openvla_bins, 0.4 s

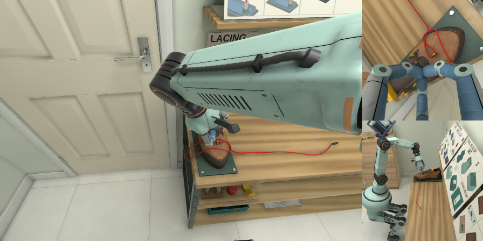R 98 30 492, 43 40 81, -83 53 18, 2, tips 0 -7 131, 8 4 133, -9 4 133. Base. Head -5 46. Camera 1305, 0 -70 -72

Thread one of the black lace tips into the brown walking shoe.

137 129 135 119 107 141 0 128 128 128 128 128 128 128 128 128 128 128 128 128 128
